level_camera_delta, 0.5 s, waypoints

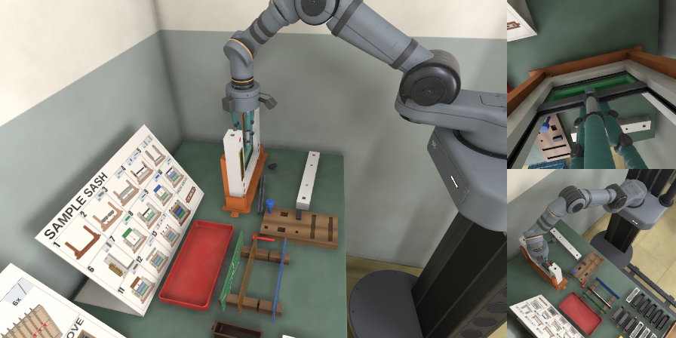R -43 547 795, -1 100 -1, -31 0 95, 22. Base. Camera 1468, -2 64 77, 100 3 0

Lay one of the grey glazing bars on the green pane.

R501508500501501500478 B500500500
